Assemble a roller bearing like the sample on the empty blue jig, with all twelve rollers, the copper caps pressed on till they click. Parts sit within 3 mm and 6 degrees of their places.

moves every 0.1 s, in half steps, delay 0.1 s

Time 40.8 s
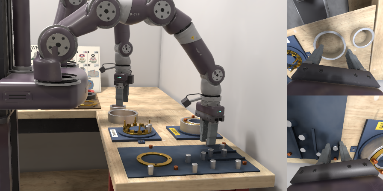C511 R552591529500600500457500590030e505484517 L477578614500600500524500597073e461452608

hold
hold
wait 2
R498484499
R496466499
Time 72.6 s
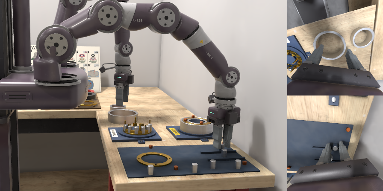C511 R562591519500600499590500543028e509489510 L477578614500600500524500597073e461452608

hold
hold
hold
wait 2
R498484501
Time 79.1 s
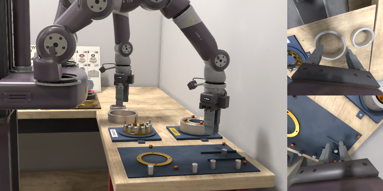C511 R555579511499600501559500581028e503476506 L477578614500600500524500597073e461452608

R535534463
R519526480
R508514491499500498500
hold
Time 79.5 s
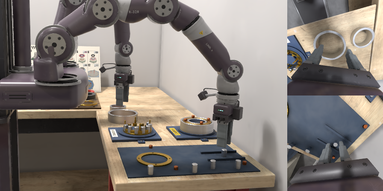C511 R560585506499600500557501582028e507483503 L478578614500600500524500597073e461452608

hold
R498498501
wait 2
R498510501
R497522503
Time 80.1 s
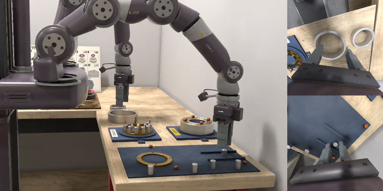C511 R560586506500600500557500582028e507484503 L477578614500600500524500597073e461452608

R499526502
R498520501
R498510499
R498502499
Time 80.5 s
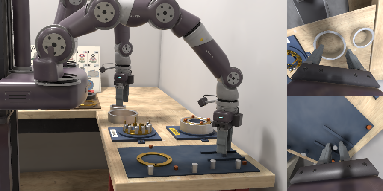C511 R560591506500600500557501582028e508487503 L478578614500600500524500597073e461452608

hold
R498498501500500500482
hold
hold
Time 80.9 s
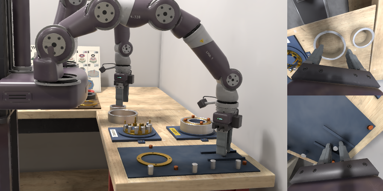C511 R560591506500600500557500582015e508487503 L477578614500600500524500597073e461452608

hold
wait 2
R498482501
R496462501
R485438513
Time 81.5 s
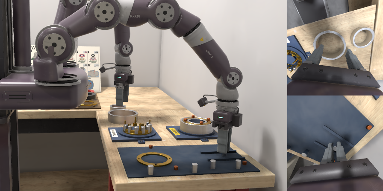C511 R560586507500600500557500582015e507484503 L478578614500600500524500597073e461452608

R471424528
R450436550
R432464566
R423484577
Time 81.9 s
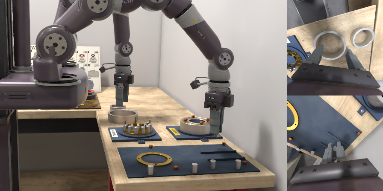C511 R550575516501600499557500582015e500471509 L477578614500600500524500597073e461452608

R421494578502500501500
R421500578
R419500578
R419498578
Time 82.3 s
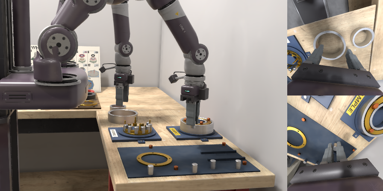C511 R534575532501600500557500582015e491464518 L477578614500600500524500597073e461452608

R420498580
R421500580
R421500578
R419500578
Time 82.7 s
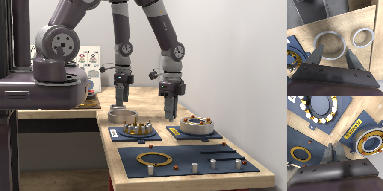C511 R517575549501600499557500582015e482461528 L477578614500600500524500597073e461452608

R420500576
R427500570
R439498560
R454500543
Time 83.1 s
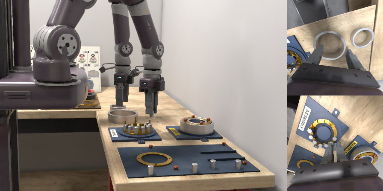C511 R503575564501600499557500582015e474460536 L477578615500600500524500597073e461452608

R472502525
R486504510
R494504502
R498504499
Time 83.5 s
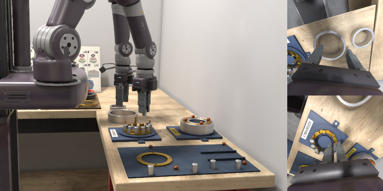C511 R499576567500600500557500582015e472461539 L477578615500600500524500597073e461452608

hold
R499500498
hold
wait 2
R499514498
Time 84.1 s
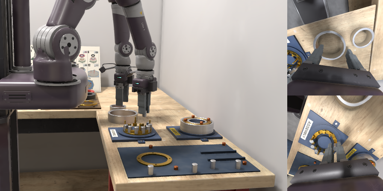C511 R499577567500600500557500582015e472461539 L477578615500600500524500597073e461452608

R501530498
R501540498
R499538498
R497530497
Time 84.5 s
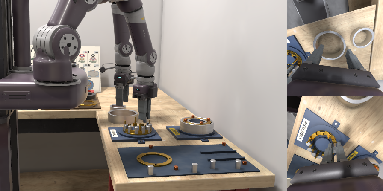C511 R499584567500600500557500582015e475467542 L478578615500600500524500597073e461452608

R499520498
R499510498
hold
hold
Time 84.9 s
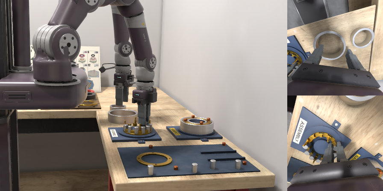C511 R499587567500600500557500582015e476469542 L477578614500600500524500597073e461452608

R499502498501500502510
R499502498500500500507
hold
hold
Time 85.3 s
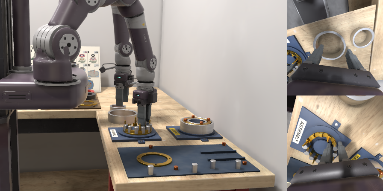C511 R500587567500600500557500582022e476469543 L478578615500600500524500597073e461453608

R498494499
R498484499
R499470498
R499458498
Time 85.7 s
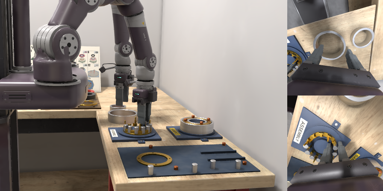C511 R499584567500600500557500582022e475467541 L477578615500600500524500597073e461452608

R498454492500498500500
R497468463500494500500
R500488429500490500503e509474466 Le498500501
R501500406500486500500
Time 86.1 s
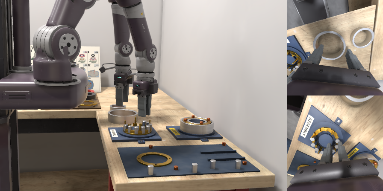C511 R500578557500600500552500585025e474460536 L477578615500600500524500597073e461453608

R502500395500484500500
R502500393498482501500
R501498391498482501500
R499498392498482499500
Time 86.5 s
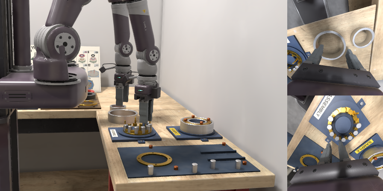C511 R500578538500600501542499591025e477456523 L477578614500600500524500597073e461453607

R500500389498482499500
R500500389498482501500
R501500391498484501503
R500500387498484499500
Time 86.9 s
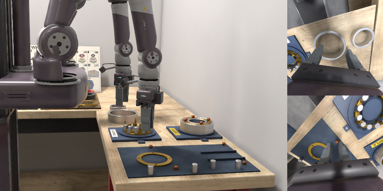C511 R500578515499600501530499595028e480454509 L477578614500600500524500597073e461453608

R500498389498482499500
R498498390496482499500
R498500390496482499500
R499502392498484501500
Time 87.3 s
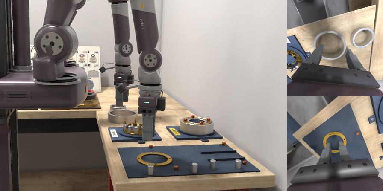C511 R501578489500600501516499599028e480454494 L477578614500600500524500597073e461453607

R500506396498484501500
R500520408496488499500
R499532427496492499500
R498532452
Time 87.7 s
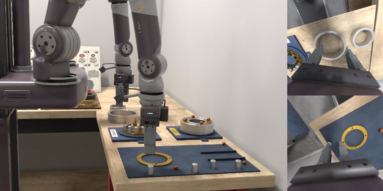C511 R501582473500600501508499600028e482458480 L477578614500600500524500597073e461453608

R498522473
R498512488
hold
hold
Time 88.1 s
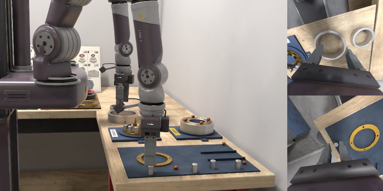C511 R501585470500600500508500600028e483461477 L478578614500600500524500597073e461453607

hold
hold
R499508504
R498520507
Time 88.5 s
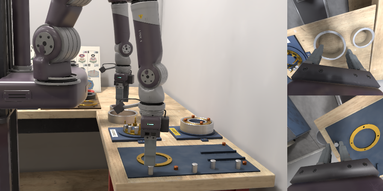C511 R501586470500600500508500600028e484462478 L477578614500600500524500597073e461453607

R497524505
R499520502
R498510501
R498502501
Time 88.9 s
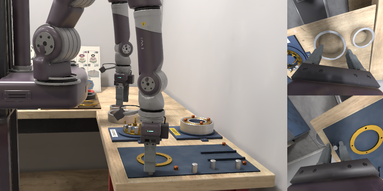C511 R501590471500600500508500600028e486465477 L478578614500600500524500597073e461453607

hold
R498498501500500500482
hold
hold
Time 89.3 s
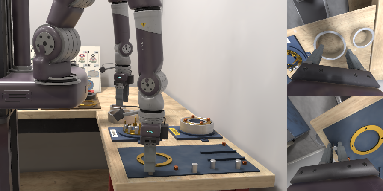C511 R501590471500600500508500600015e486465477 L477578614500600500524500597073e461453607

hold
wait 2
R498482501
R499464502
R497440520
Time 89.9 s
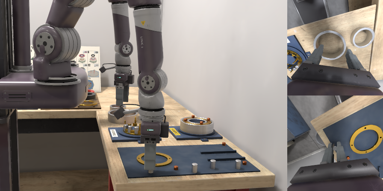C511 R501585471500600500508500600015e484462478 L478578614500600500524500597073e461453607

R496424541
R492440571
R491466597
R493486609
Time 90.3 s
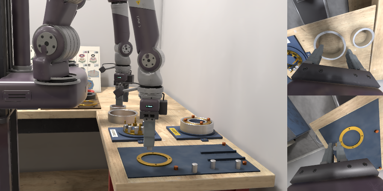C511 R500575485500600499508501600015e478452490 L477578614500600500524500597073e461453607

R491496611
R490500614
R490500614
R490500614
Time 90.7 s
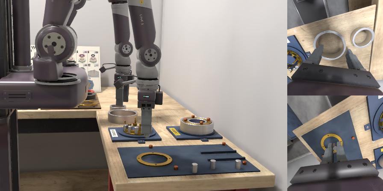C511 R498575508500600498508502600015e476451505 L478578614500600500524500597073e461453607

R489500612504498501500
R488498614
R489498612
R488498612
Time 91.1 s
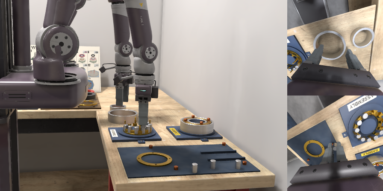C511 R496575534500600498507502600015e474453520 L477578614500600500524500597073e461453607

R489500612
R489500612
R489498610
R490498599
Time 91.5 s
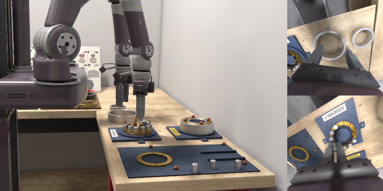C511 R495575557500600498507502600015e471456533 L477578615500600500524500597073e461453607

R490500586
R493500561
R496500537
R499504517
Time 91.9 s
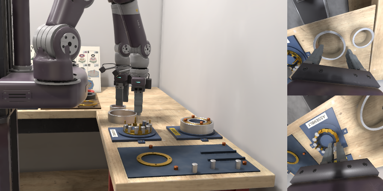C511 R494575568500600499507501600015e470459540 L477578615500600500524500597073e461453607

R499506504
R498504499502500499500
R498502499
R499500498
